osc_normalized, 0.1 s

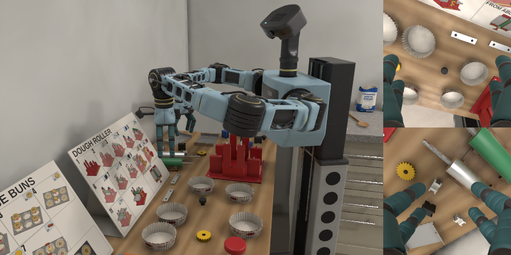R 435 -220 142, 0 0 -100, 88 48 0, 53, tips 19 -33 131, 19 37 131, -19 37 131, -19 -37 131. L 503 162 222, 0 0 -100, 0 -100 0, 112, tips 19 66 131, 19 -66 131, -19 -66 131, -19 66 131. Base. Camera 484 1147 612, -6 -95 -32, -100 7 -2

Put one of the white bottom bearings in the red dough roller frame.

[-0.001, -0.053, -0.060, 0.002, 0.003, -0.199, 0.40, 0.000, 0.000, 0.000, 0.000, -0.023, 0.000, 0.000, -0.023, 0.000, 0.000, 0.023, 0.000, 0.000, 0.000, 0.000, 0.000, 0.000, 0.000, -1.00, 0.000, 0.000, 0.000, 0.000, 0.000, 0.000, 0.000, 0.000, 0.000, 0.000, 0.000, 0.000, 0.000, 0.000, 0.000]
